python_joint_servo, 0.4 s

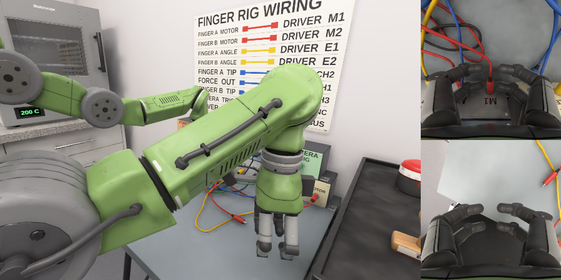R joints 18 -40 75 77 122 146 72, 382 -294 80, 0 0 -100, 85 53 0, 20, tips 18 -18 130, 18 18 131, -18 18 131, -18 -18 131. L joints -10 28 24 44 144 109 64, 644 104 21, 11 0 -99, 1 100 0, 20, tips 18 18 130, 18 -18 130, -18 -20 131, -18 18 130. Torso joints 732. Base. Camera 86 -402 370, 73 61 -32, 65 -76 1
right.servo_j([0.315, -0.699, 1.310, 1.339, 2.130, 2.541, 1.248])
right.gripper.move(0.020)
right.move_thumb(0.018, -0.018, 0.130)
right.move_index(0.018, 0.018, 0.131)
right.move_middle(-0.018, 0.018, 0.131)
right.move_ring(-0.018, -0.018, 0.131)
left.servo_j([-0.173, 0.495, 0.410, 0.775, 2.506, 1.906, 1.123])
left.gripper.move(0.020)
left.move_thumb(0.018, 0.018, 0.130)
left.move_index(0.018, -0.018, 0.130)
left.move_middle(-0.018, -0.020, 0.131)
left.move_ring(-0.018, 0.018, 0.130)
torso.move(0.732)
base.move(0.000, 0.000, 0.000)

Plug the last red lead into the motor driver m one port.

right.servo_j([0.316, -0.701, 1.311, 1.340, 2.131, 2.541, 1.248])
left.servo_j([-0.140, 0.505, 0.495, 0.722, 2.412, 2.116, 0.972])
left.move_index(0.018, -0.019, 0.130)
left.move_middle(-0.018, -0.019, 0.131)
